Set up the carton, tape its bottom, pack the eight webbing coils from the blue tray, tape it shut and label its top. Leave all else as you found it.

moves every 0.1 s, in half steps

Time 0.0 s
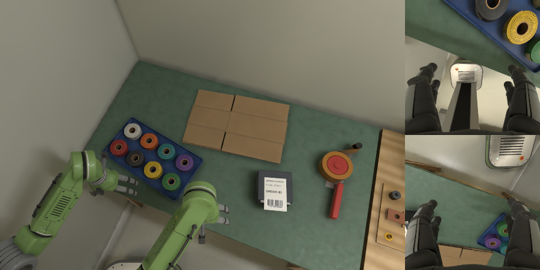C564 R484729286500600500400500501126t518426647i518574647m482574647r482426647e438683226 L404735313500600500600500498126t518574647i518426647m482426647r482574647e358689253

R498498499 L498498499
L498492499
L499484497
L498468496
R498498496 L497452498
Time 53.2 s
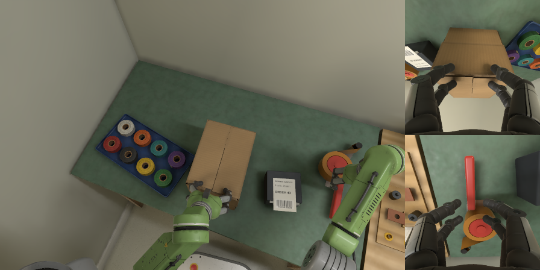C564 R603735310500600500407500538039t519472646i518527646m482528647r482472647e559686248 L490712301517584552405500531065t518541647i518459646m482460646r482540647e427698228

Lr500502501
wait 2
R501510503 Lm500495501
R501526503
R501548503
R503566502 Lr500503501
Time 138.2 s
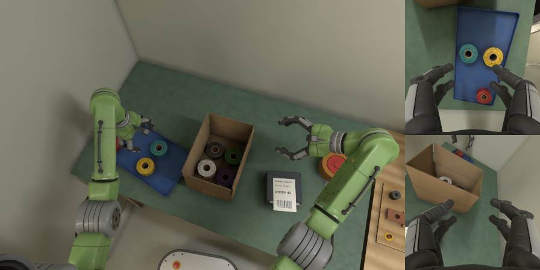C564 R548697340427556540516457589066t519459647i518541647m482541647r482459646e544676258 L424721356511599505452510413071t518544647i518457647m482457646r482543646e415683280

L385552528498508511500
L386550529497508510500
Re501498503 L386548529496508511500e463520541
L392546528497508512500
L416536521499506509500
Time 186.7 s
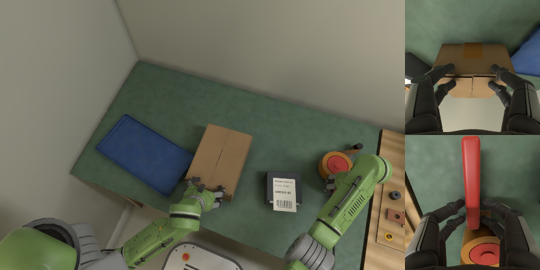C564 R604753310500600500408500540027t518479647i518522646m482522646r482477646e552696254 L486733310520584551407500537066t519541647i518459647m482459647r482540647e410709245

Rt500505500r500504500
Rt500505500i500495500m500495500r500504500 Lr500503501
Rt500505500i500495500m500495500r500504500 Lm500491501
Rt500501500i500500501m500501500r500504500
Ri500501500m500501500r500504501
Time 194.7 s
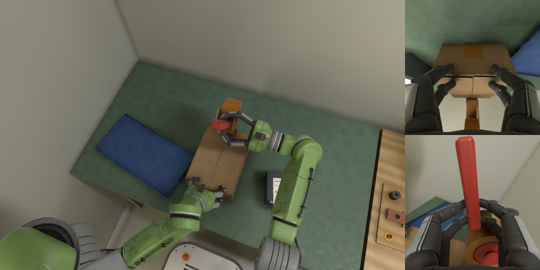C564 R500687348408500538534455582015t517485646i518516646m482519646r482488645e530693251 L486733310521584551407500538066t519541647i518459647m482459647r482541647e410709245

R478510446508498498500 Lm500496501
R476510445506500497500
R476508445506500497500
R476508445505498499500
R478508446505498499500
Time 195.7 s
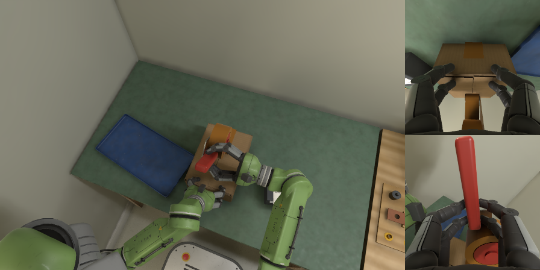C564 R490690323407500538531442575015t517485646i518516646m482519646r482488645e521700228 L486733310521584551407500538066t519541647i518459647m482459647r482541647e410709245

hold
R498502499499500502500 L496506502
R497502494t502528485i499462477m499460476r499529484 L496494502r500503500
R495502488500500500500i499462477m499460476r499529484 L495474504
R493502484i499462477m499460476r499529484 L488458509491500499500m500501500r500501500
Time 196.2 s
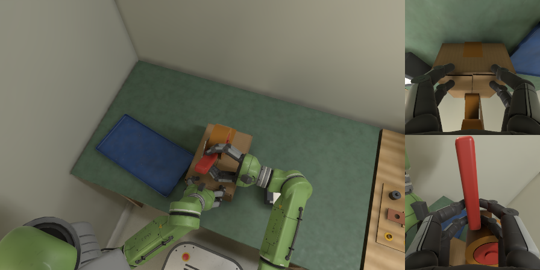C564 R490690322407500538531441575015t518485646i518516646m482519646r482488645e520700227 L486732310520585550407500538066t519541647i518459647m482456647r482543647e412709246

R490504481500500500500i499462477m499460476r499529484 L466460527474502497500m500503500r500498500
R491502479500500500500i499462477m499460476r499529484 L445468547457504494500
R491504479i499462477m499460476r499529484 L432476558448506493500
R492504482500500500500i499462477m499460476r499529484 L431482564446508494500
R489506475i499462477m499460476r499529484 L448502570456506493500
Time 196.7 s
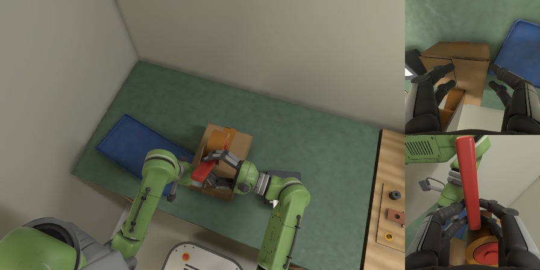C564 R488691317408500538530439573015t518485646i518516646m482519646r482488645e518701222 L473723321525596515410518539066t519541647i518459647m482458647r482542647e424699253

R487506467503498499500i499462477m499460476r499529484e487494467 L473526572469504494500
R484506463503498499500i499462477m499460476r499529484 L492542551483502497500e518504557
R484506463503500499500i499462477m499460476r499529484e487496467 L501542526
R484506463503500499500i499462477m499460476r499529484 L503538506
R486504464i499462477m499459476r499529484 L503528499
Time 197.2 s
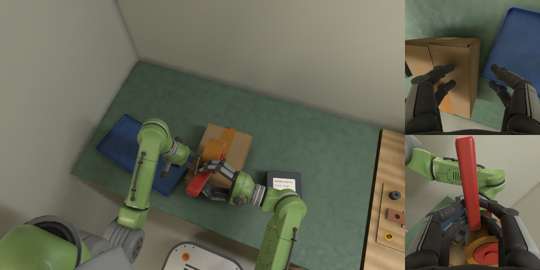C564 R484692309408500538529435570015t518485646i518516646m482519646r482488645e515700213 L470732333528596499411526537066t519541647i518459647m482458647r482542647e428699265

R484508459503498499500i499462477m499460476r499529484 L502522497
R482508455504498498500i499462477m499460476r499529484 L501518498
R480510451504500498500i499462477m499460476r499529484
R479510449504500500500i499462477m499460476r499529484 Li500501502
R480510447504498500500i499462477m499460476r499529484
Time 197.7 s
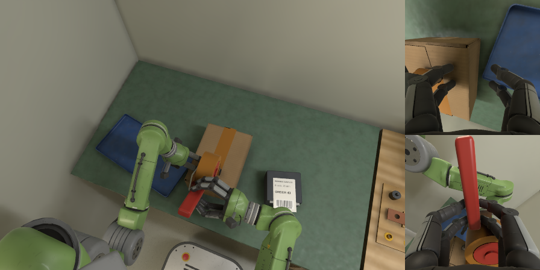C564 R480694298408500538528431567015t518485646i518516646m482519646r482488645e510699201 L469733333530595499411528537068t519541647i518457645m482458647r482542647e428699265

R480510447505498499500i499462477m499460476r499529485 Li500502503
R480510447504500498500i499462477m499460476r499529485
R479510449504500498500i499462476m499460475r498529484 Li500503503
R481510450508498498500i499462477m499460476r498529484
R484506456514498496500i499462477m499460476r498529484
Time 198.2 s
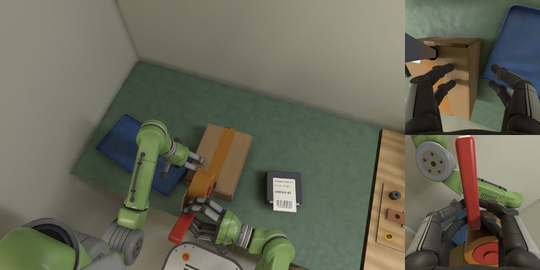C564 R474697282408500538525424560015t518485646i518516646m482519646r482487646e505696187 L469733333530595499412528537067t519541647i518458646m482458647r482542647e428699265

R489506464517498494500i499462477m499460476r498529484
R494508471517500494500i499462477m499460476r498530484 Li500503502
R496514479515500495500t500528485i499462477m499465479r499536480
R498522487512498495500i499462477m499466479r499537480
R499522497516498493500i499463477m499466479r499537480
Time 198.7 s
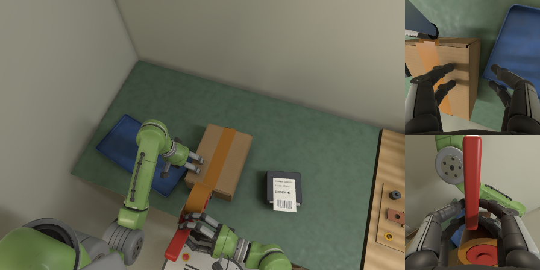C564 R471700275407500538520416550015t519485646i518516646m482515645r482483646e502697180 L469733333530595499412529537067t519541647i518458646m482458647r482542647e428699265

R502518504521500491500i499462477m499466479r499536480 Li500503502
R503516506521500491500i499463477m499466479r499536480
R505520507518500492500i499462477m499466479r499535481
R505528512 L504518498
R507538516t498526486i500461478m500466480r500538477
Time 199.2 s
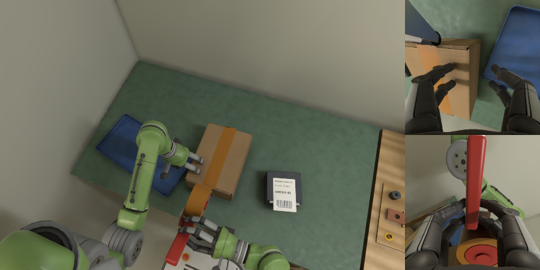C564 R471705274407500538515409538015t520486646i518517646m482514645r482482647e502699180 L470733333530595500411528536068t519541647i518458647m482458647r482542647e428699265

R505532515 Li500504501
R504520509 Li500505501
R503510506
R504502505 Li500506501
hold
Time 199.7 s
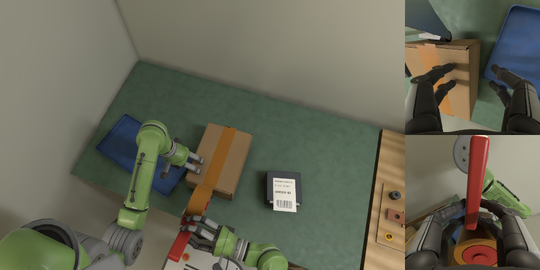C564 R472711276407500537516409539015t519486646i518517646m482513645r482481647e503701181 L470733333530595499412529537068t519541647i518457647m482458647r482542647e428699265

Li500506501
R503496506 Li500507501
R505492512500500500500
R508486518494500503500t499527485m500469481
R514480529485502505500
R516474537476502509500 Li500508501
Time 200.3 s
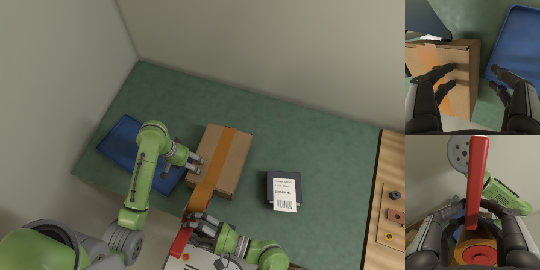C564 R473709278407500537519413546015t519486646i518517646m482513645r482481647e504701184 L470733333530595499412529537068t519541647i518458647m482458647r482542647e428699265

R517468542472500512500
R519468543472500512500
R517474535479500509500
R511480525485502505500 Li500508501
R507488516494502503500 Li500509501
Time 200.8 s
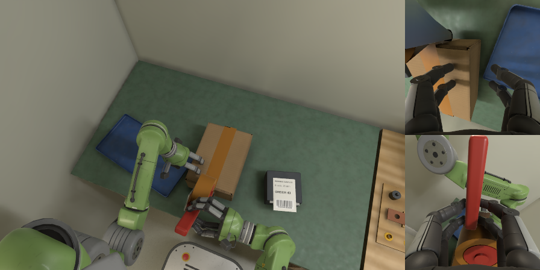C564 R476702287407500537526429565015t519486646i518517646m482513645r482482646e507702192 L470733333530595499412529537067t519541647i518458646m482458647r482542647e428699265

hold
R502498504503500499500
hold
hold
R498496499497500501500 Lt500498500i500508501m500502500r500499500
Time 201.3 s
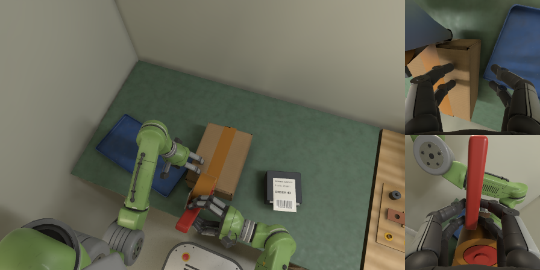C564 R476702287407500537527431567015t519486646i518517646m482513645r482482646e507702192 L470733333530595499412529537067t519541647i518458646m482458647r482542647e428699265

R497488494491500504500 Lt500493500i500509501m500507500r500493500
R495470493483500506500 L500510500t500488500i500513500m500512500r500488500
R498450496476502509500i499462478m499466480r499538478 L502502501t500488499i500512500m500512499r500488499
R502424513476500509500 L502486504503498506500t500488500m500512500r500488500
R509406533479500509500 L503470506502496504500t500488500i500512500m500513500r500487500
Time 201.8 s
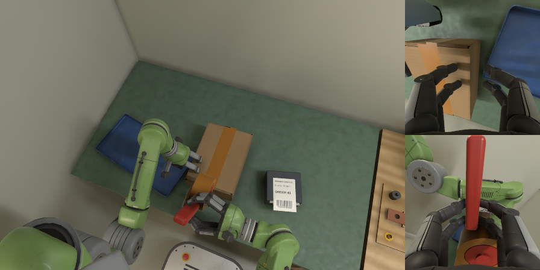C564 R476689288407500538532447579015t519486646i518517646m482514645r482483646e507700192 L470731333528596499411527536043t519526647i518467647m482473647r482528647e429698265

R516408556482500508500 L507462508499488502500t500489500i500511500m500512500r500488500
R527426573484500507500 L508466509493478500500t500495500i500512500m500507500r500489500
R538452594487500506500 L513476514488462500500t500495500i500512500m500506500
R549470607488500505500 L514484520485450498500t500499499i500502499m500502499r500498499
R553480613488502505500 L516490521482444499500t500491497i500508497m500512496r500490496
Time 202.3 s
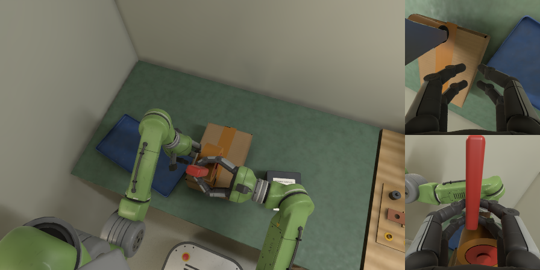C564 R485675311407500537534462586015t519486646i518517646m482514645r482483646e516700217 L473724338529596499404529505021t519516646i518479646m482484646r482516647e430692270

R556484611491502504500 L516492521482440499500t500499500i500503500m500502500r500499500
R567496596499498495500 L515492518482440499500
R582506577508496486500 L514492515481440496500i500502502
R600520560517492478500 L516492516481440496500
R611532543527488469500 L515492518482442499500i500502500
